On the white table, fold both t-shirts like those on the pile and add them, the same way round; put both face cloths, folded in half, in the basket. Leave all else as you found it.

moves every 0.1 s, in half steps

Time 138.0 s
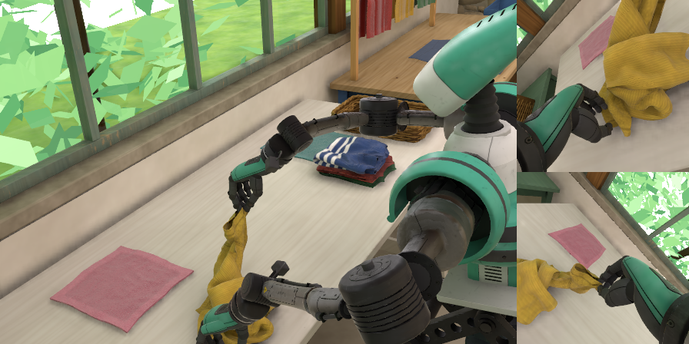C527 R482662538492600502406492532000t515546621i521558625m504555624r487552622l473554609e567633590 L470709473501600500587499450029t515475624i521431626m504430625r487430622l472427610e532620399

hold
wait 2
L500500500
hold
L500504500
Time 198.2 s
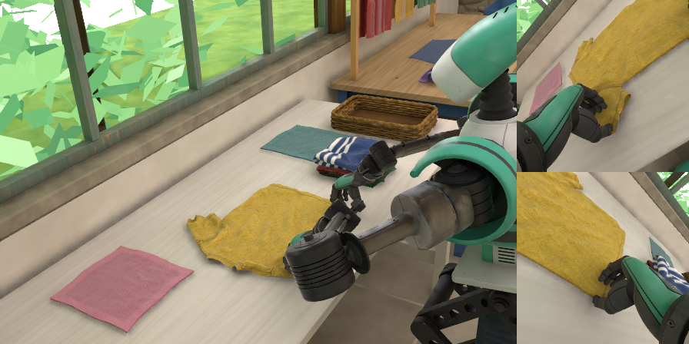C527 R549711609500600501423500563030t515524625i521569625m504569625r488570622l472572609e646664631 L517712541500600500577500437031t515476624i521430625m505430625r487429622l472427609e516639445

hold
R498504500t500502500i500499500m500498500r500498500l500498500 L498504500t500499500i500501500m499502500r500503500l500502500
R496506502t500506499i499498500r500494500l500494500 L496504502t500495499m499501500r500505500l500505500
R494504504t501515497i499494499m500496499 L494504504t501485496i500506499m500503499
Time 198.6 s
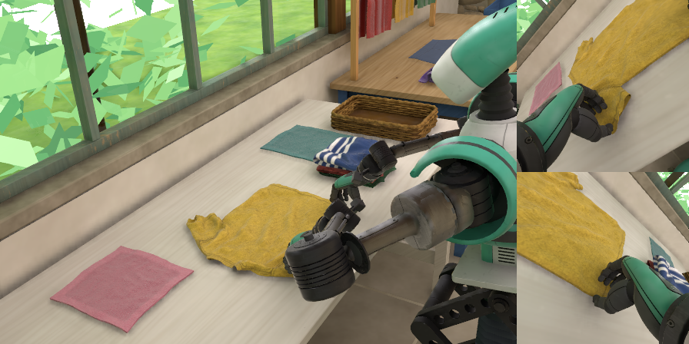C527 R549711609500600500423500564026t515526624i521568625m504568625r488567622l472569609e646664631 L517712541500600500577500437030t515476625i521430625m504431625r487432622l472429609e516639445

R494504504t502523492i499489497m500494498r500496500l500496500 L492504505t502475492i500511497m500505498r500503500
R496504504t502525490i500487496m500492498r500497500l500497500 L492504505t503473490i500513496m500507498r500502500l500502500
R496502504i500489497l500497500e496494502 L494502506t502482493i500510497m500506499r500502500l500502500
R496502504t501512496m500495499r500497500l500497500 L496500504t501490496i500508498m500504499r500503500l500503500
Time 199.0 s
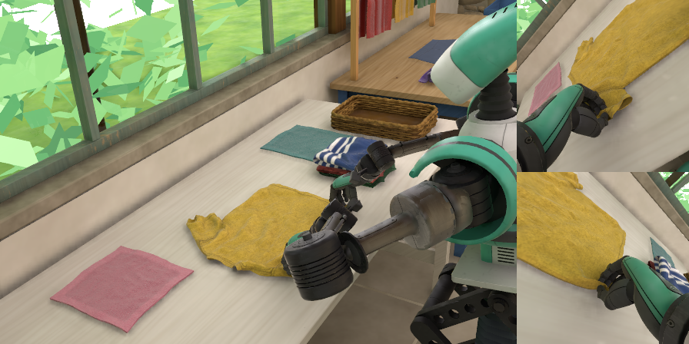C527 R548711610500600500423500563001t517545619i521560623m504561623r488562622l472564609e645664631 L515713542500600500577500437001t517454618i521438623m504438623r487435622l472433609e515639446

R496502506t501512495i500490497 L496500504t501490496i499509498m500504500r500503500l500503500
R496502504t501514495i500489497m500495499r500497500l500497500 L494500504t501489496i499510498m500504500r500503500l500504500
R496502506t501514494m500494499r500497500l500497500 L494500506t501488495i499511497r500503500
R494502506i499488496 L494502506t502487494i500512496m500504499r500503500l501503500
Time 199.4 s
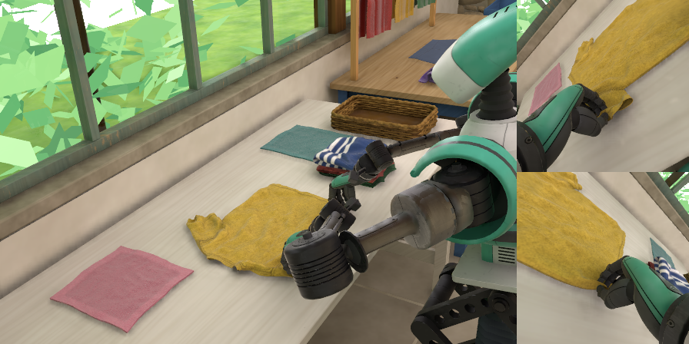C527 R547711610500600500423500563000t517545620i521560624m504560624r488559622l472561609e644663631 L515713543500600500577500437000t516454620i520439624m504440624r487439622l472437609e515639447

Rt501516493i499487496m501494498r500497500l500498500 L496502504t502486494i500513496m501505499r500503500l501503500
Rm501494498l500498500
Ri499486495 Lt502485493r500502500
Rt501517492m500493497r500498500l500498500 Lt502484493i499514496m500505498r500502500l500502500
Rt501518492i499485495 Li499514495m500506498
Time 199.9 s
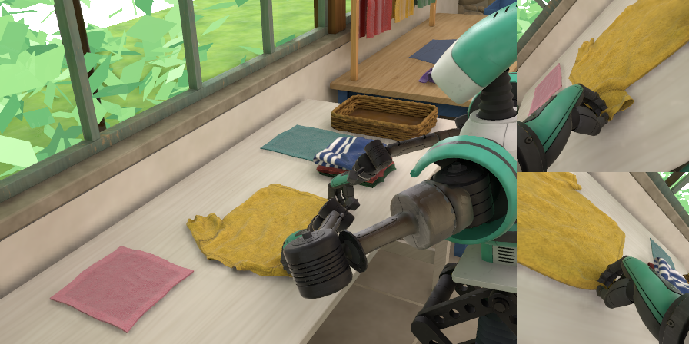C527 R546711611500600500423500563000t517545621i521560625m504559625r488555622l472557609e644663631 L514712543500600500577500437000t517454621i521439625m504442624r487443622l473442609e515639447

Rm500493497 Lt502483492
Rl500499500 Li499515495m500506498r500502500l500501500
R500502502i500484494m500492497r500499500 L498500500l500501500
R498494504496500496500t502519491l500499500 L496482502496500496500m500507497
R496484504493500492500i499484494 L494462506492500494500t502482491i499516494l500501500
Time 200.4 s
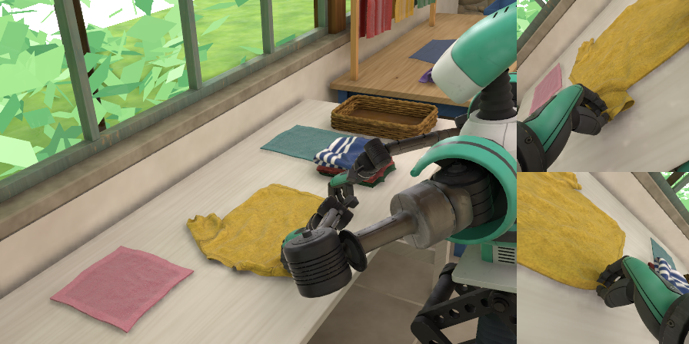C527 R546711611501600499423501563000t517545621i522560625m504558625r488554622l472556609e644663631 L514711543501600499577499437000t516454621i521439625m504442624r487445622l473443609e515638447

R494478506493500490500m501492497r500499500l500499500 L489450509493500492500l500501500
R492478505493500488500 L485452511493500492500i500516494r500501500
R492480505491500487500i499483494 L481456515493500492500e489470517
R490482507491500489500t502520491m500492497l500499500 L477458519493500492500t502481491e489474523
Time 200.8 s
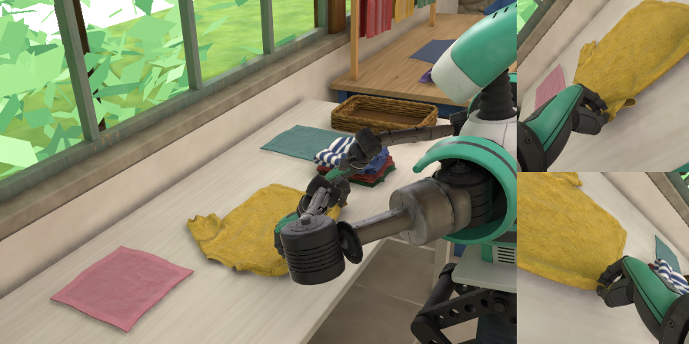C527 R545706612510599492423513563000t517544622i521560626m505557625r488553622l472555609e640662632 L511701546508600494577490437000t517454621i522440625m504443624r487446622l473444609e513633450

R487484511491500489500t502520490r500499500 L471462522493500490500e490482525
R485486511493500490500t502521490i499483493m500492496 L468466526493500490500l500501500e490486529
R485488513493500490500i499482493l500499500 L464470530493500492500e488484535
R485490513491500489500m500492496 L462474532493500492500i498517494m501507498
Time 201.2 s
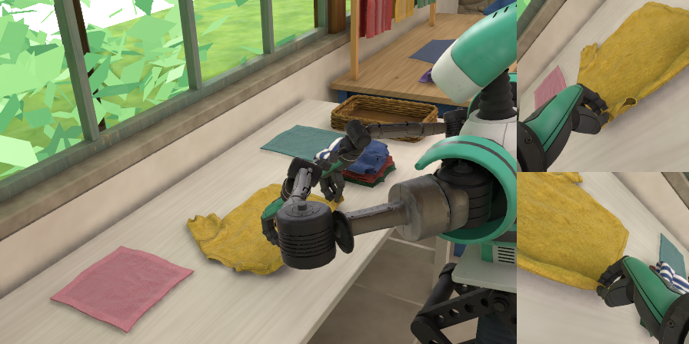C527 R542704614517598486425522562000t516544622i520560626m504557625r488552622l472554609e635661632 L504694551514598488576481438000t517453621i522439626m504443624r487446622l473444609e511630456

R483492515491500489500 L460480532493500492500
R481494515493500490500 L458484533493500492500
R481496515493500490500 L458490535493500492500t502480490i500517493m500507497r500501500l500501500
R481498515491500489500 L456496535493500492500
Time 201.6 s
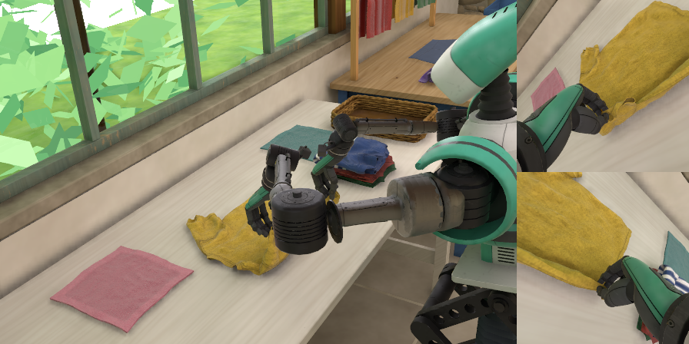C527 R539702617524595480427531560000t516544622i519560626m503557625r488552622l472554609e629661631 L496691558521596483575473439000t517454621i521440626m504443625r487447622l472445609e509629465

R481500515491500489500 L456504535495500492500
R481504515493500490500 L456508535495500492500
R483506515493500490500 L458514535493500492500e498502560
R483508513493500490500 L460518534493500492500e502504558
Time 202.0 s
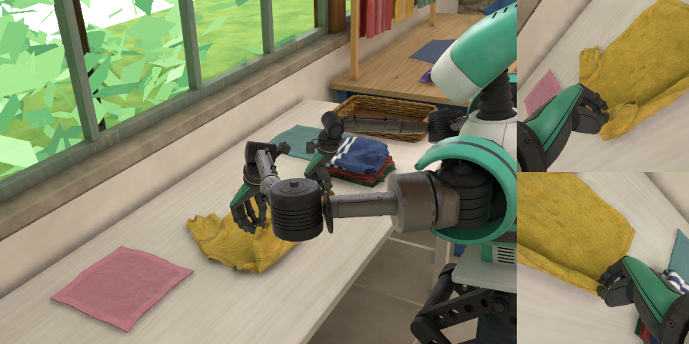C527 R535703620532591475429541558000t516544622i519560626m503557625r488552622l472554609e623660630 L487694565527594477572465441000t517454621i522440626m504444625r488447622l472445609e509629476

R483510513493500490500 L462522532495500492500e504508558
R485510513491500489500 L464528530493500492500
R487514511487500485500 L464542528489500489500
R487514511485500481500 L464550528487500485500
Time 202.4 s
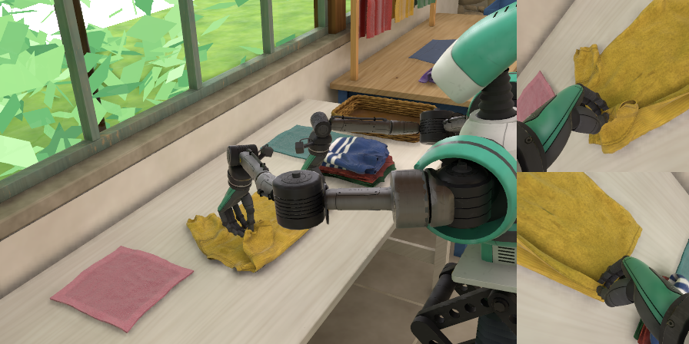C527 R533705622540586467434552554000t516544622i519560626m503556625r488552622l472554609e616659628 L480700571535589471569455443000t517454621i522440626m504444625r488447622l472446609e510632490

R487514509485500479500 L468550524487500483500m501507497
R490514507485502481500m501492497r500499500 L475542518489500485500
R492510505487502485500 L485530511493500492500i498517494
R496508504491500489500t502522489 L492518505496498496500
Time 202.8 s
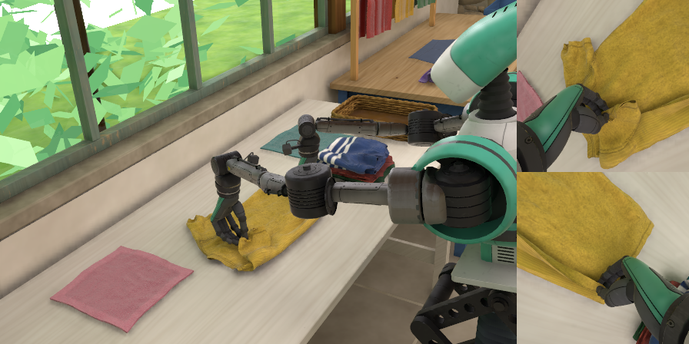C527 R531708624550576459441565548000t516544622i519559626m504556625r488551622l472554609e607658624 L476708574543583465564445447000t517454622i523440626m504444625r488447622l472446609e518638508

R498502502494500494500 L496508500
Lr500501500
Lt502479489
hold
hold
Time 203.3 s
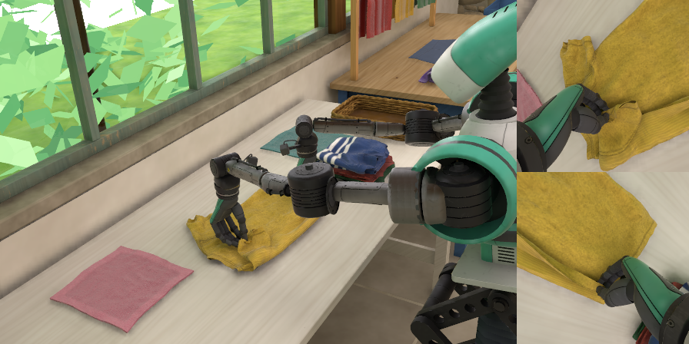C527 R531708624552574457443567547000t516544622i519559626m504556625r488551622l472554609e605657623 L476709574543583465564444447000t517454622i523441626m504444625r488448622l472446609e519639510

hold
R500502500 L494500504
L490500507
L489502511
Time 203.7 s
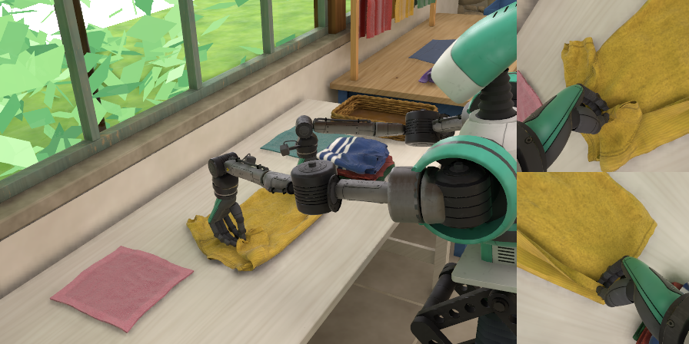C527 R531708624551574457443567547000t516544622i519559626m504556625r488551622l472554609e605657622 L475709575543583465564444448000t517454622i523441626m504444625r488448622l472446609e521639514

L491502509
hold
hold
hold
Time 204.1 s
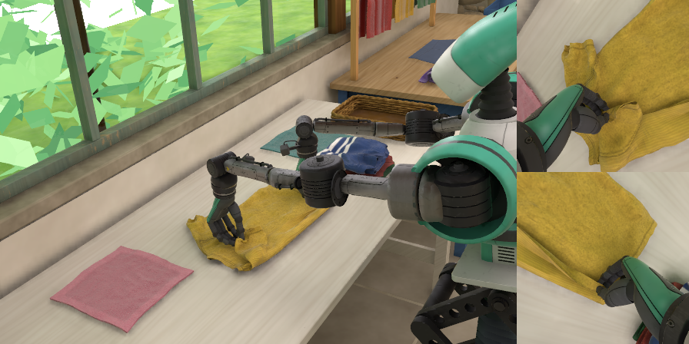C527 R531708624551574457442567547000t516544622i519559626m504556625r488551622l472554609e605657622 L474709576543583465564444448000t517454622i523441626m504444625r488448622l472446609e525639520

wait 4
R502498500
hold
hold
hold
R500498500502500502500t501516493i501486495m501494497 L498498502502500502500t501485494i498513495m500505498
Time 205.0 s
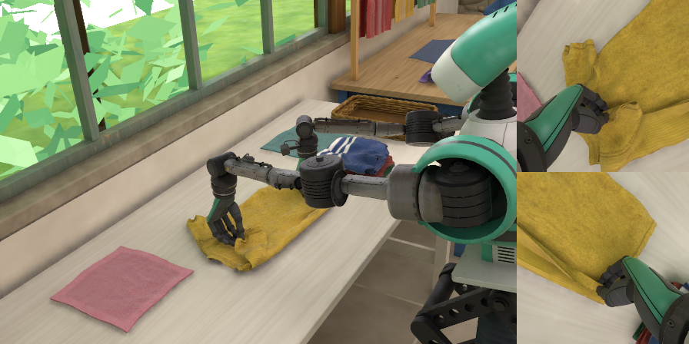C527 R531708624551574457442567547000t516544622i519559626m504556625r488551622l472554609e605657623 L474709576543583465565444448000t517454622i523441626m504444625r488448622l472446609e525639520

R500496500506500506500t501513495i501487496m501495498 L496496502504500506500t500488495i498512496m500504498
R498496500509500511500t500508497i501490497m501497498r500502500l500501500 L496494502505500508500t500493498i498509497m500503499r500498500l500499500
R498496500511500513500t499499500i500496498m500501499r500506500l500505500 L498496500509500511500t499503500i499505498m500500499r500495500l500496500
R498496500511500515500t498490502i500502499m500505500r500507499l501506500 L498496502511500513500t499512502i499499499m500496500r500493500l500494500
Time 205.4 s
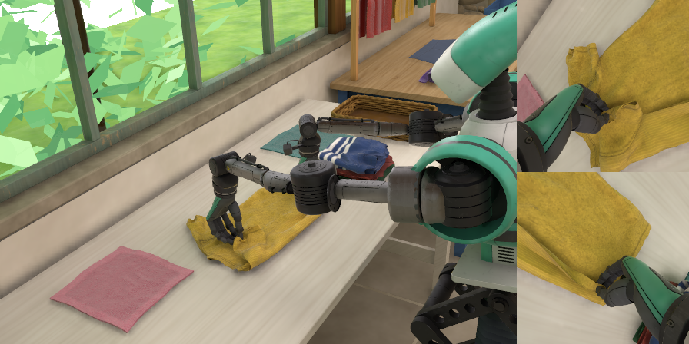C527 R530708624548579461439561550000t517543623i522559626m504556625r488552622l472554609e608658624 L473709577539586467567449446000t516455622i522440626m504444625r488447622l472445609e519639511

R498496500511500515500t498491502i499501500m500503500r500506500l500506500 L498498502511500513500t499511502i500501499m500498500
R496498500513500515500t499488502i500506501m500506501r500507500l500507500 L498498504509500511500t499513502i500495501m500493501r500493500l500493500
R498498500513500515500t500495500i500503500m500502500r500504500e523500513 L498498502509500511500t499506501i500497501m500497501r500496500l500495500
R496498500511500515500t500495500i500504500m500504500r500505500l500506500 L496498502509500513500t500505500i500495500m500495500r500495500l500494500
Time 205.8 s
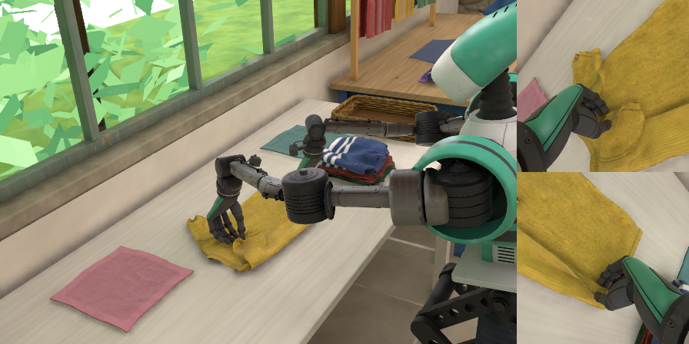C527 R529708624538587469433549556016t515531625i521562625m504562625r488562621l472564609e613659626 L472708578531592474571460442016t515469625i521438626m504438626r488438622l472436609e515638503

R496498500511500515500t500499500i500501500m500501500r500502500l500502500 L496498502511500513500t500501500i500498500m500499500r500498500l500498500e486490469
R494500500511500515500t500497500i500503500m500504500r500504500l500504500 L496498504511500513500t500503500i500496500m500496500r500496500l500496500
R494500502511500515500m500502500l500502500 L494498506511500513500t500502500i500498500m500498500r500498500l500498500
R494500502511500515500t500497500i500504500m500504500r500504500l500504500 L494500506509500513500t500504500i500497500m500496500r500496500l500496500
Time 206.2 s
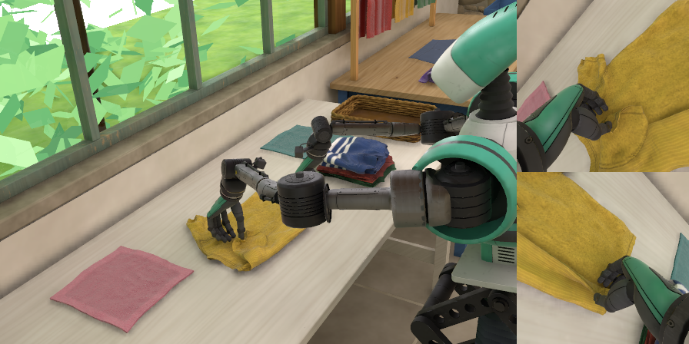C527 R528708625529593477428537559022t515528624i521565625m504565625r488566621l473568609e617660628 L471708579522596482574471439022t515472624i521434626m504435626r487434622l472432609e513637497

R494500502513500515500i500502500m500502500r500502500l500502500 L492500505509500511500t500502500i500499500m500498500r500498500l500499500
R492502501513500515500t500497500i500503500m500503500r500503500l500503500 L492500507509500511500t500503500i500497500m500497500r500497500l500497500
R488502503511498515500 L489500509511500513500
R484500507511500515500t500497500i500502500m500502500r500502500l500502500 L485500511511500513500t500503500i500497500m500497500r500498500l500497500
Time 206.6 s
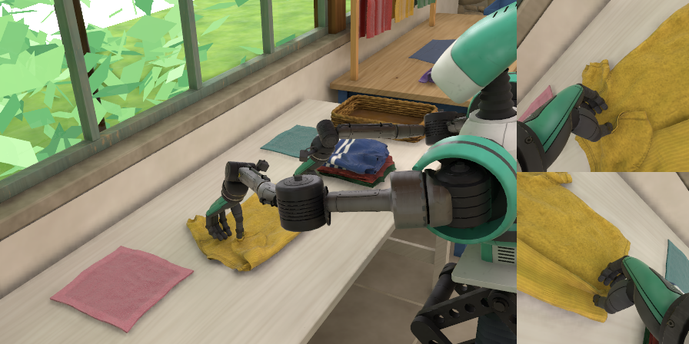C527 R525708626519597485425524562028t515525624i521568625m504569625r488569621l473571609e620661628 L468709581514598488576482438028t515475624i521432626m504431626r487431622l472429609e512637494

R481500511511500515500i500502500m500502500r500502500l500502500 L481500513511500513500
R477502511511500515500t500498500i500502500m500502500r500502500l500502500 L481502517509500513500t500502500i500498500r500498500l500498500
R477502513513500515500t500498500i500502500m500502500r500502500l500502500 L481502517509500513500t500502500i500498500m500499500r500498500l500498500
R477502511513500517500i500502500l500502500 L481500517509500513500t500502500i500498500m500498500r500498500l500498500
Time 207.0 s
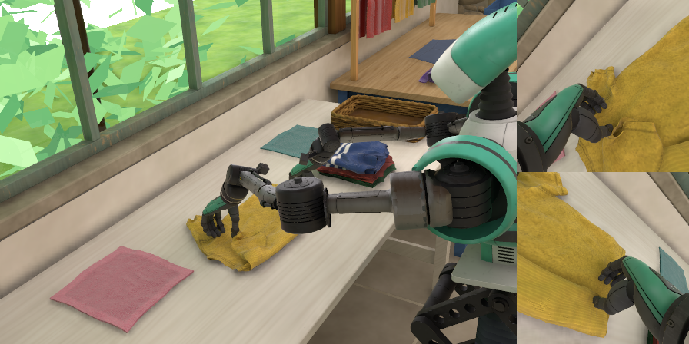C527 R521709628509599493423511563033t515523624i521571625m504571625r488572621l473573609e621662628 L464709584505600495577493436033t515477624i521429626m504429626r487429622l472427609e512638494

R479500511511500515500m500501500r500501500 L483498513509498513500
R481498509509500513500 L485496511507498508500r500499500
R481492509507500510500 L487492511506500506500m501500500
R485486509506500506500 L487486511506500504500
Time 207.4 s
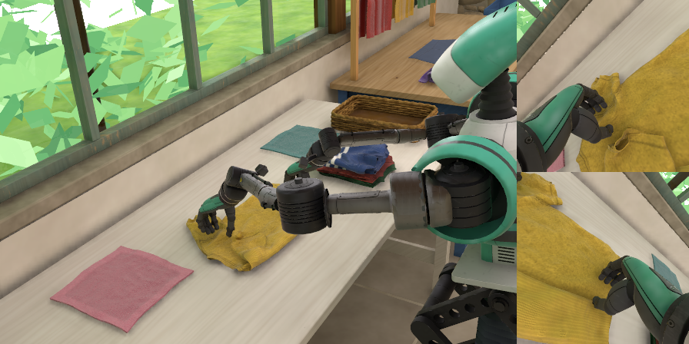C527 R516708630500600500423500563035t515522624i521572625m504572625r488572621l473575609e621663628 L461708587499600500578501437035t514478624i521428626m504428626r487427622l472425609e512639495

R485478509504500506500 L489478511504500504500
R487468509504500504500 L489472509504500504500
R488462507504500504500i500499500l500499500 L491468509504500504500t501499500i500501500m500501500r500501500l500501500e498482502
R490456507504500504500 L492464507504500504500
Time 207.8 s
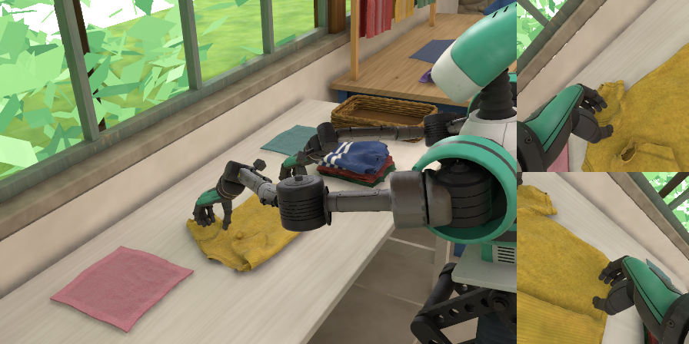C527 R513703633496600503423495563035t515522624i521572625m504572625r488572621l473575609e619661628 L458703589496600503577505437035t515478624i521428626m504428626r487427622l472426609e512637496

R490454507504500504500 L492460507504500504500
R494458508504500504500e496482508 L494466506502500504500
R496470502 L498476504
R498484502 L500488502
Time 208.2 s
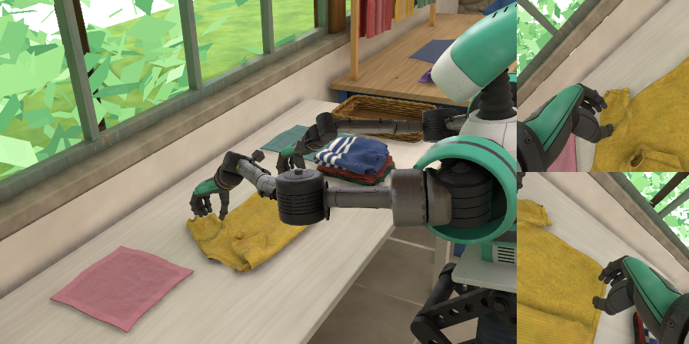C527 R512695634494600506423492563034t515522624i521571625m504572625r488572621l473574609e618658629 L457697591493600505577508437034t515478624i521429626m504429626r487428622l472426609e512634496

L500496500502500500500
hold
hold
L513498491496500496500
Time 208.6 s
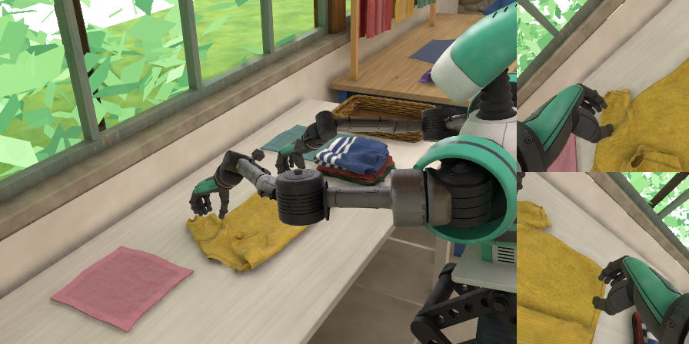C527 R511694634494600505423492563034t515522624i521571625m504572625r488572621l473574609e618658629 L457696591493600506577509437033t515478624i521429626m504429626r487428622l472426609e512634495

L527498482493500492500
L542498471487500485500
L550500463485500481500
L553502459483500479500
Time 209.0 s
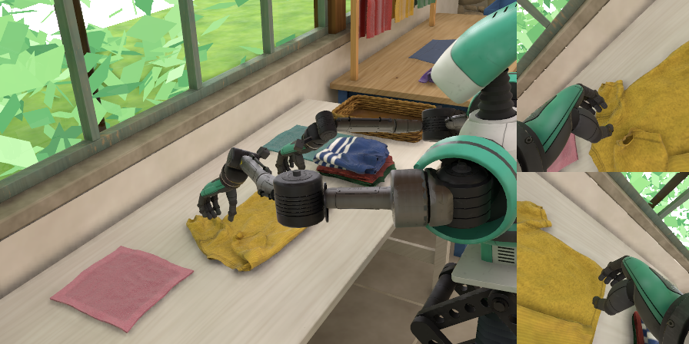C527 R512694634494600505423492563034t515522624i521571625m504572625r488572621l473574609e618658629 L464696585502600498578497437033t515478624i521429626m504429626r487428622l472426609e511632491

L555504459483502479500e493486480
L553504461481502479500
L553506459483500479500
L555510457487500485500
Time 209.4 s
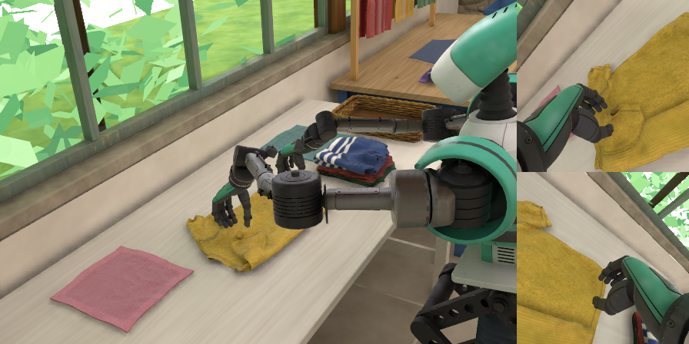C527 R512694634494600505423492563034t515522624i521571625m504572625r488572621l473574609e618658629 L476697577516598487576479438033t515478624i521429626m504429626r487428622l472426609e509630486

L557518455493500492500
L549528461
L534534472
L513536491
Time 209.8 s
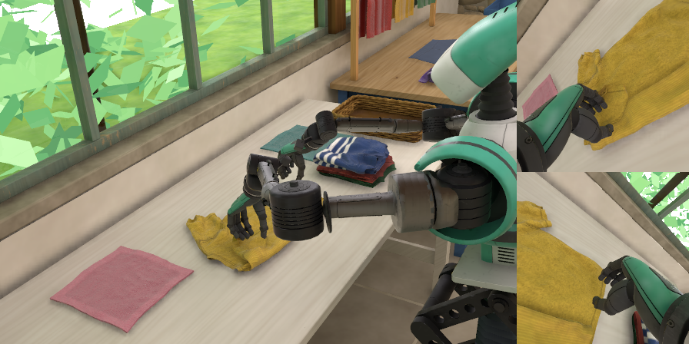C527 R512694634494600505423492563034t515522624i521571625m504572625r488572621l473574609e618658629 L485702569519597484575475439033t515478624i521429626m504429626r487428622l472426609e509632479

R500500500 L496532504e501508512
L487520511
L485506511
L485502513
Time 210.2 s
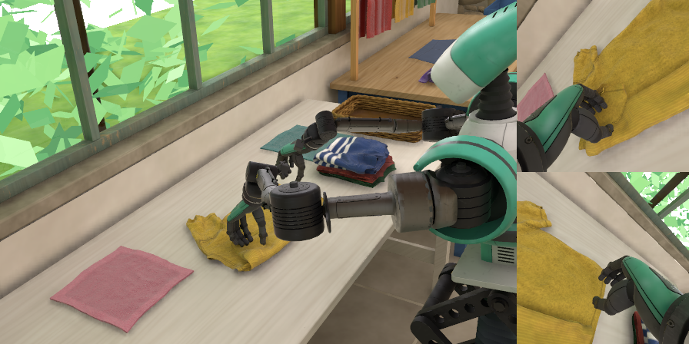C527 R512694634494600505423492563034t515522624i521571625m504572625r488572621l473574609e618658629 L484707570520597483575474439033t515478624i521429626m504429626r487428622l472426609e509633481

L481502515
L479504517
L479504519
L477504519
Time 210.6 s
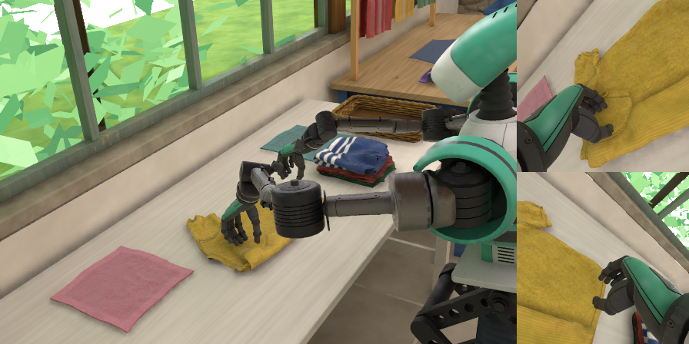C527 R512694634494600505423492563034t515522624i521571625m504572625r488572621l473574609e618658629 L480708573520597483575474439033t515478624i521429626m504429626r487428622l472426609e510635486

L477504519
L477504519
L477504519
L483504515
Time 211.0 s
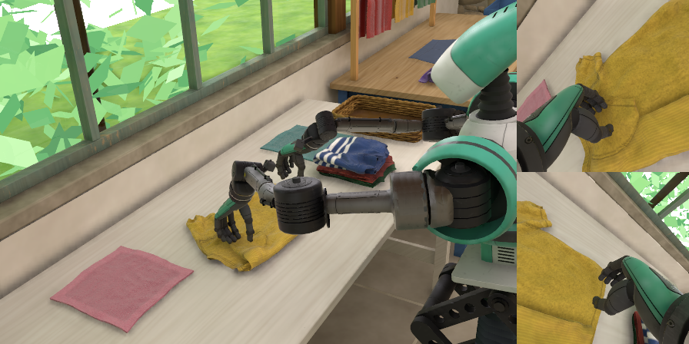C527 R512694634494600506423492563034t515522624i521571625m504572625r488572621l473574609e618658629 L475709577520597483575474439033t515478624i521429626m504429626r487428622l472426609e511636492

L492506507
L496506502
hold
L498488502
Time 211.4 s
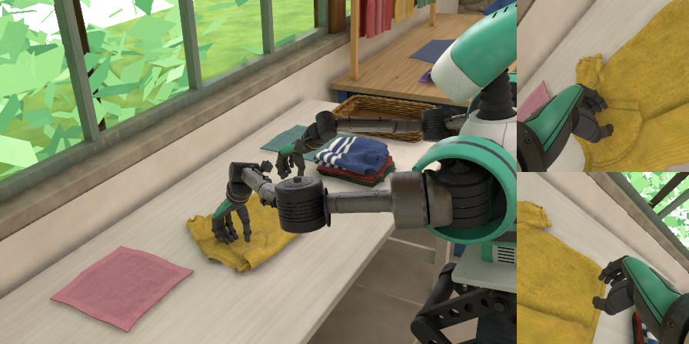C527 R512694634494600505423492563034t515522624i521571625m504572625r488572621l473574609e618658629 L473710578520597483575474439033t515478624i521429626m504429626r487428622l472426609e512637494

L498472504
L494462506502500502500
L492462507504500504500e496478502
L485464511507500508500
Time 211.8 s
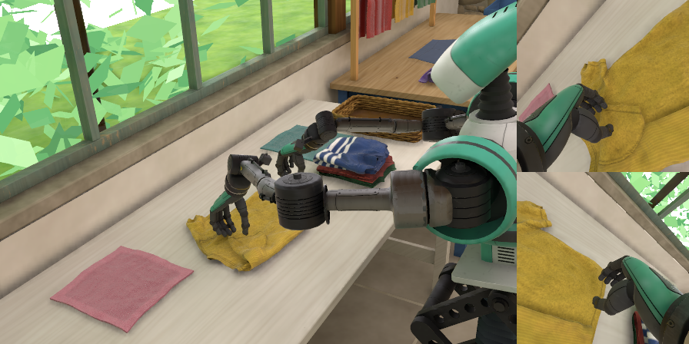C527 R512694634494600505423492563034t515522624i521571625m504572625r488572621l473574609e618658629 L472704580519597485575476439033t515478624i521429626m504429626r487428622l472426609e511634493

L479470517509500513500
L471478522511500515500
L464482530513500515500
L458488537513500515500
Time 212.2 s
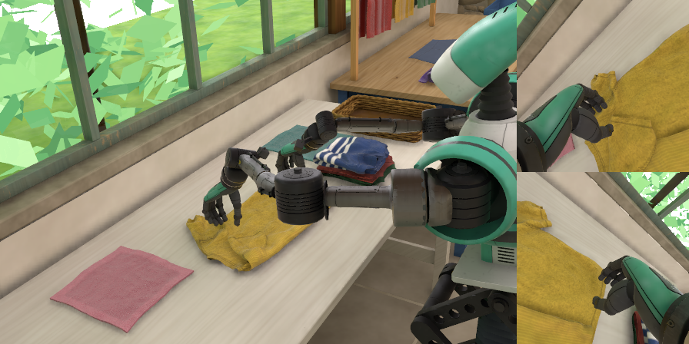C527 R512694634494600505423492563034t515522624i521571625m504572625r488572621l473574609e618658629 L466699584509599492577488437033t515478624i521429626m504429626r487428622l472426609e511633494

L455490539513500515500
L460494534511500513500
L470496526507500510500
L485500515504500506500
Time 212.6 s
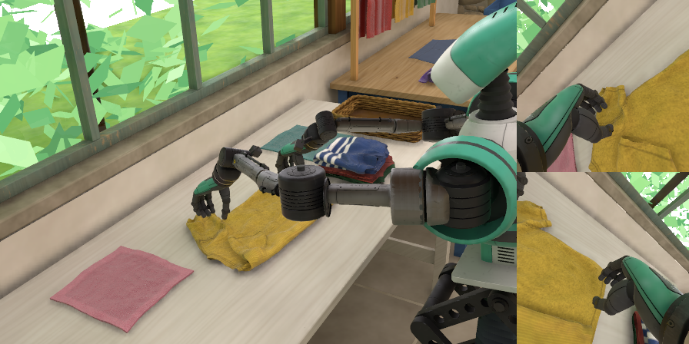C527 R512694634494600505423492563034t515522624i521571625m504572625r488572621l473574609e618658629 L458698592501600499577499436033t515478624i521429626m504429626r487428622l472426609e514635501

hold
hold
hold
B502500500
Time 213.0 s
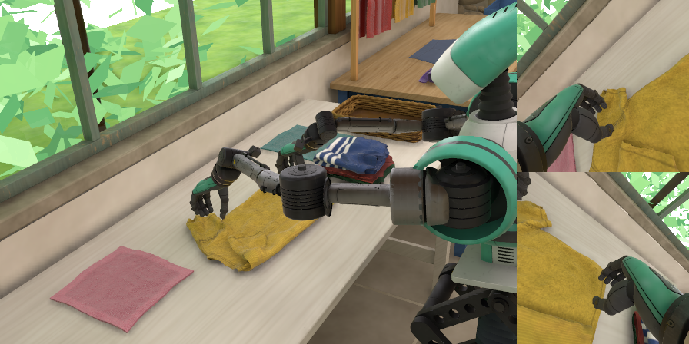C527 R512694634494600505423492563034t515522624i521571625m504572625r488572621l473574609e618658629 L457698592500600500577500437033t515478624i521429626m504429626r487428622l472426609e514635502

L500498500 B508499500
B516498500
B524498500
B529498500
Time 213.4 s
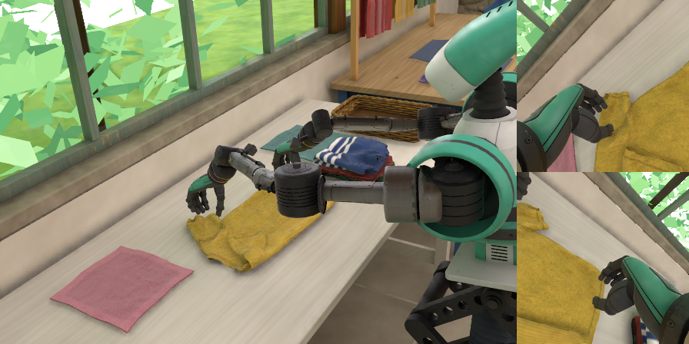C527 R508694637493600506423491563034t515522624i521571625m504572625r488572621l473574609e614658633 L453697596499600500577500437033t515478624i521429626m504429626r487428622l472426609e510635505

B532497500
B531497500
B527497500
B521498500
